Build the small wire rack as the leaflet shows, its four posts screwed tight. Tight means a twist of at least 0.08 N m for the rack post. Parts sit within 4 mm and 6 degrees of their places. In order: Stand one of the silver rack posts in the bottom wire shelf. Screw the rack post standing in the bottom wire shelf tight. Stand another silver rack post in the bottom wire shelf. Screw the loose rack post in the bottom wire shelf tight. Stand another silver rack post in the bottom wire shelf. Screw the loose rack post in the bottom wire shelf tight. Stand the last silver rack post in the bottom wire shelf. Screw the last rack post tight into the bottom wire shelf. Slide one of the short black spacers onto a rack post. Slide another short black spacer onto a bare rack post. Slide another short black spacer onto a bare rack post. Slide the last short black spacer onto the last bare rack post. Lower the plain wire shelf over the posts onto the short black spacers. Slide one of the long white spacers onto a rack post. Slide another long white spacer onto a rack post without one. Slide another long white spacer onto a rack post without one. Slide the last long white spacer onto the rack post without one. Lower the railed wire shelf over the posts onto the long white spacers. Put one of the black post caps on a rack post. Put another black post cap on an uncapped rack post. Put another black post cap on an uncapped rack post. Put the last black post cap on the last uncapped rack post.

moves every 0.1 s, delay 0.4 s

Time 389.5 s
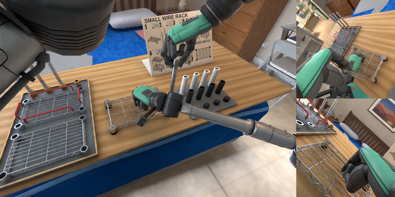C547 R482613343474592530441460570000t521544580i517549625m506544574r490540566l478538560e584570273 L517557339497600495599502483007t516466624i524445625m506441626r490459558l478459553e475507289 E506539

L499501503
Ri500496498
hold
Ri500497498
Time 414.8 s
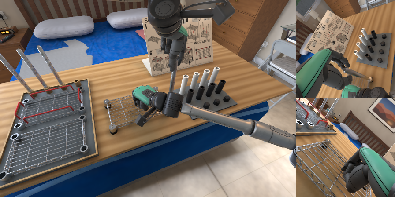C547 R482613343474592530441460570000t521544580i517551625m506544574r490540566l478538560e584570273 L516559339500600500468500405022t515472624i524435625m506435625r490460565l478460558e424505295 E506539

L502501501499443501500e553519500
L502502500499446501500m501499500e549532503
L501503501499455501500t500495499i500502499m500501499r500500499l500500499e541522497
L500503501499467501500t500501500i500501500m500499500r499500500l500499500e533506491
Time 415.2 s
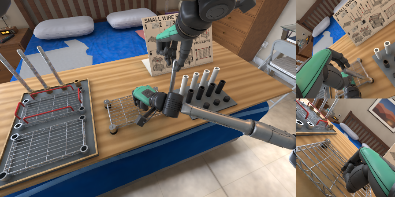C547 R482613344474592530441460570000t521544580i517550625m506544574r490540566l478538560e584570273 L516559339500600501545501411022t515472624i524435625m506435625r490460566l479461559e444501295 E506539

L500500501499480500500t500496499i500502500m500501500e522496490
L500500501499489500500t501493498i499503499m500503499r500499498l500499498
Lt501489497i499505498m500505498r500500497
L500501503500499500500m500504499l501500497
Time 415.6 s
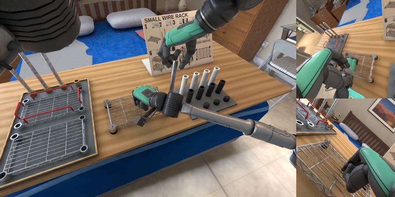C547 R481612343474592530441460570000t521544580i517550625m506544574r490540566l478538560e584570273 L516559339500600500593500464020t515471624i524435625m506435625r490460566l479461559e463509295 E506539

Lr500500497l501500498
L499501502i500504500m500501500r500500497l501500498
Lm500501500l500500498
Lt501495499r500500497l500500498
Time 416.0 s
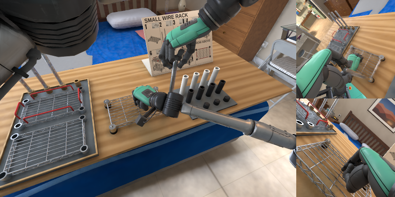C547 R482613343474592530441460570000t521544580i517551625m506544574r490540566l478538560e584570273 L517559339499600500599500483012t516465622i523438624m506438623r490460564l479460558e470508292 E506539

Lt501494499m500501500l500500498
Ri500501500 L499501502i499504499m500501500r500499497l500499498
L498501502499501500500t501492498i499505499m500502500l500499498
Lm500503500
